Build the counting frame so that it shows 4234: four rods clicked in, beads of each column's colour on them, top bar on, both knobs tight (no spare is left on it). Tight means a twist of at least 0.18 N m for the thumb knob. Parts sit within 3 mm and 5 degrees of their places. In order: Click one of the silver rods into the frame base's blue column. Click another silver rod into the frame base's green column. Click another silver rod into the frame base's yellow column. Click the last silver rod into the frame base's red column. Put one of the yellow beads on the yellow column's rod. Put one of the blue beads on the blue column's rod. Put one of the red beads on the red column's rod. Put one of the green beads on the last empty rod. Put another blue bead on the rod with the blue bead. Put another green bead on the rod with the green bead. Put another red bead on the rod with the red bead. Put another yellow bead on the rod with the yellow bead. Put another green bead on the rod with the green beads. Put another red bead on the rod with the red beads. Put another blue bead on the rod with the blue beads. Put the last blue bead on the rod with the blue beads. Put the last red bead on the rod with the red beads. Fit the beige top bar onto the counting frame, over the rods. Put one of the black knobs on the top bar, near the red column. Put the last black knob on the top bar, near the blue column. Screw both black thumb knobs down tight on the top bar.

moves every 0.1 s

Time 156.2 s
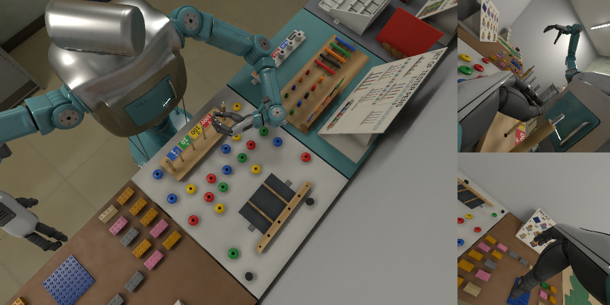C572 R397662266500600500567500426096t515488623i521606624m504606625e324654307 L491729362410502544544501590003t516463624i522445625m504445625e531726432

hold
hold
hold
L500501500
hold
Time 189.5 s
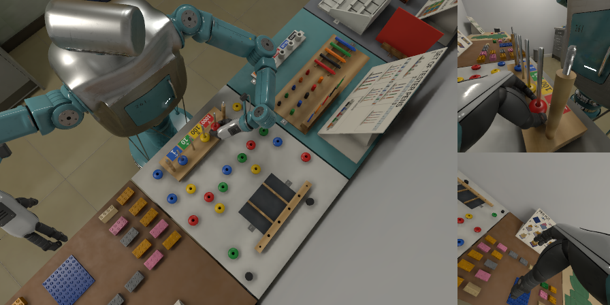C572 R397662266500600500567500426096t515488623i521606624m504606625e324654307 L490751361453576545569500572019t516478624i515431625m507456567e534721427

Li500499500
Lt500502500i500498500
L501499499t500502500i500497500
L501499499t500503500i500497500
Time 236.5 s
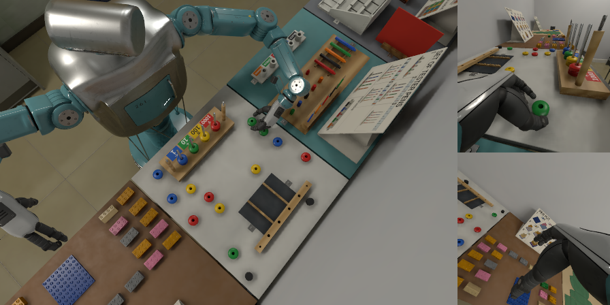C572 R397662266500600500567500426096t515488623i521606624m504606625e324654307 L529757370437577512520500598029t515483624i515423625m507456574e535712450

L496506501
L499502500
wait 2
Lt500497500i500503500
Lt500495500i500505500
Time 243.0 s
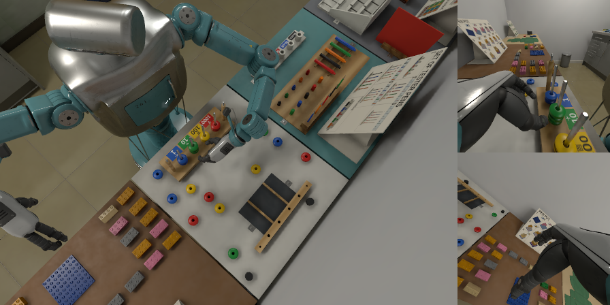C572 R397662266500600500567500426096t515488623i521606624m504606625e324654307 L482735331441577526541500591028t515483624i515423625m506456573e534714409

L524496461500487500500
L516505456500483500500m500500501
L512510454500481500500
L510511454500481499500e492498481
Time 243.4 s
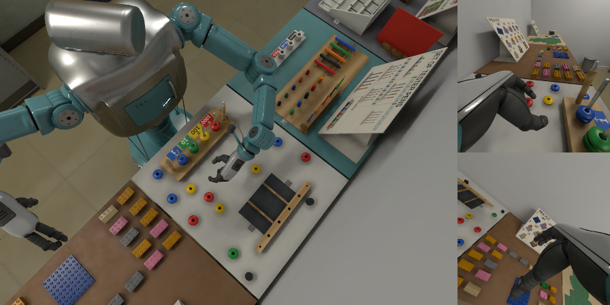C572 R397662266500600500567500426096t515488623i521606624m504606625e324654307 L489737312436576513519499598028t515483624i515423625m506456574e531713401

L509512455499481499500e491497481
L508513458499482500500
L504519468499486500500
L500525479500491499500
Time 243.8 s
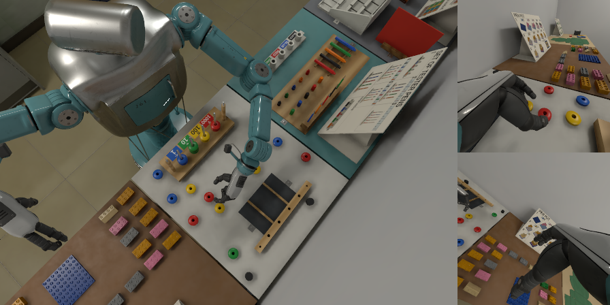C572 R396662266500600500567500426096t515488623i521606624m504606625e324654307 L491743296435576498497500600028t515483624i515423625m506456574e527713393

L498523489500495499500
L497516496
L498508499
hold
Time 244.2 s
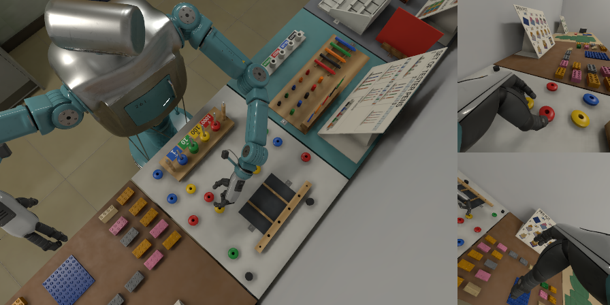C572 R397662266500600500567500426096t515488623i521606624m504606625e324654307 L490749294436577497494500600028t515483624i515423625m506456574e524716392

L500501500
hold
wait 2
L497505500
L493511500
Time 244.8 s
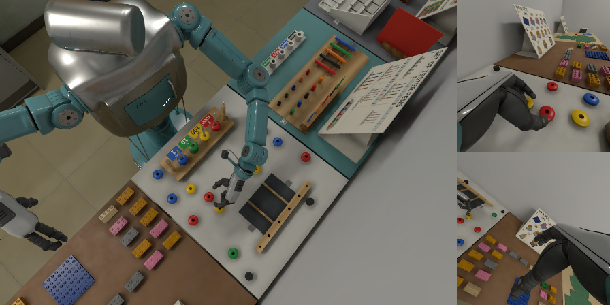C572 R397662266500600500567500426096t515488623i521606624m504606625e324654307 L490749294436577496494500600028t515483624i515423625m506456574e524716392

L489516500
L488518500499500500500
L489516500
L493511500
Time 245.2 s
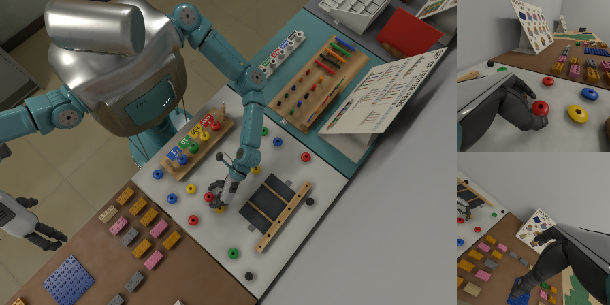C572 R397662266500600500567500426096t515488623i521606624m504606625e324654307 L485757294436577496494501600028t515483624i515423625m506456574e522720392

L496506500
hold
hold
hold
Lt500496500i500505500
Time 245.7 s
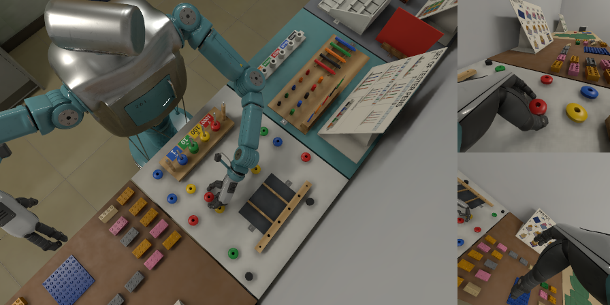C572 R397662266500600500567500426096t515488623i521606624m504606625e324654307 L484758294436577496494501600028t515483624i515423625m506456574e522721392

hold
Lt500496500i500505500
Lt499497500i500505500
Lt499497500i500505500
Lt499500500i500502500
Lt500496500i501505499m500500499
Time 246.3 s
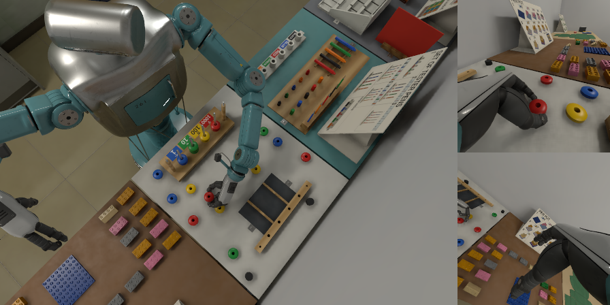C572 R396662266500600500567500426096t515488623i521606624m504606625e324654307 L484758294436577496494501600022t515480624i515429626m506456574e522721392

Lt500491499i501508498m500500497
L500497500i501508498
L501490500t501489498i501509498m500500497
L501481502501501500500m500500497e507488500
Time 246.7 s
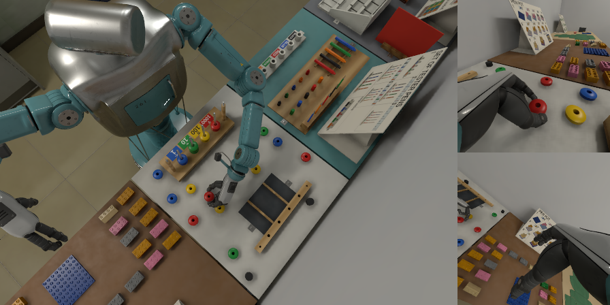C572 R397663266500600500567500426096t515488623i521606624m504606625e324654307 L485755294436577496494500600020t515478624i516430625m507456571e522720392

L502472506501503500500t500493499i500506499m500500497e510484502
L503468516500507500500t500495499i500505499m500500497e513485508
L504468529500512501500m500500497
L505470539500516501500t500494499
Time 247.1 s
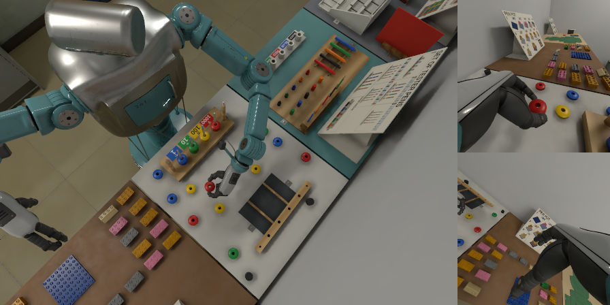C572 R397662266500600500567500426096t515488623i521606624m504606625e324654307 L486743303436577504507500600021t516479624i515430625m507456567e527714395

L506472543500518500500t501493499i501507499m500499498
L506474544501519500500t501491499i501508499m500499498
L505475544501520501500t501490498i501509498m500499498
L505475544500520501500t500490498i501510498m500500498
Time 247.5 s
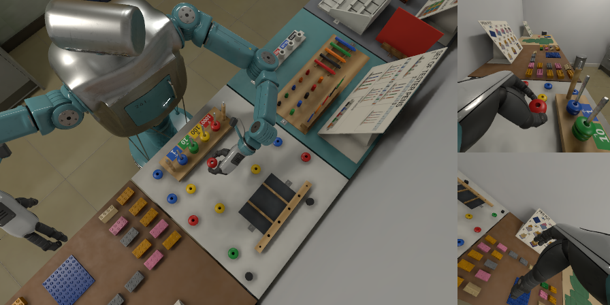C572 R397662266500600500567500426096t515488623i521606624m504606625e324654307 L488732322439577521533500594020t516478624i515430625m507455564e533711403

L505475545500520500500t500489498i501511498
L505475545501519500500m500500499
L505474544501519501500e508487513
L505475544501520501500
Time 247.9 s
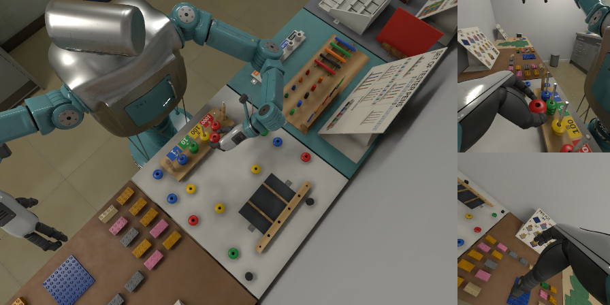C572 R397663266500600500567500426096t515488623i521606624m504606625e324654307 L491721342447577537557500582020t516478624i515431626m507455563e536707410

L505475544501520500500
L503480541501517500500
L499490536501513501500
L496499526500509501500
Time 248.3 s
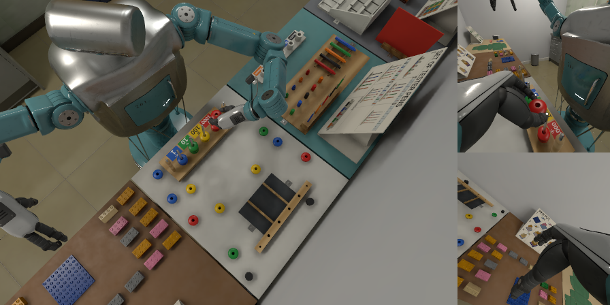C572 R396662266500600500567500426096t515488623i521606624m504606625e324654307 L492714357456577547572500569020t516478624i515431626m507455563e538704416

L495506516
L495507508501502500500t500491498i501509498m500500499
Lt500494499i501506499
L499501500t500495499i501505499m500500501
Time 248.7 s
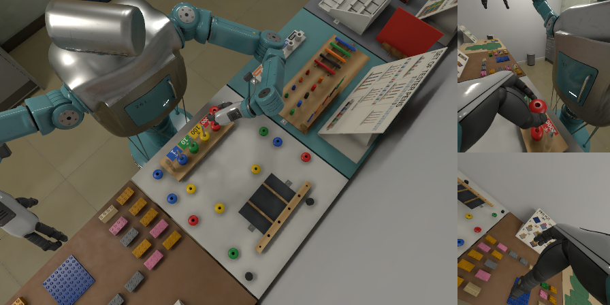C572 R397662266500600500567500426096t515488623i521606624m504606625e324654307 L490716362458576549575500566021t516478624i515430626m507455563e539705418

Lm500501503
Li501505499
Lm500500502
L500501500
L499505500
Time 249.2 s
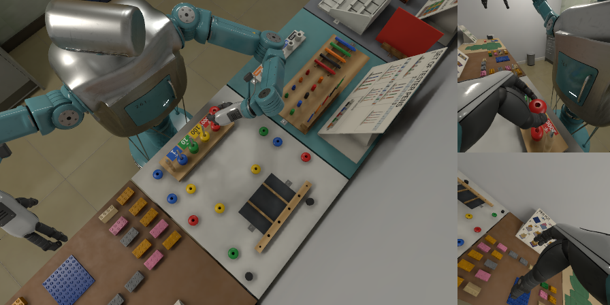C572 R397662266500600500567500426096t515488623i521606624m504606625e324654307 L490717361458576549575500566021t516479624i515430626m507456566e539705418

L498510501
L498517501
L500523501
L500531500e498510507
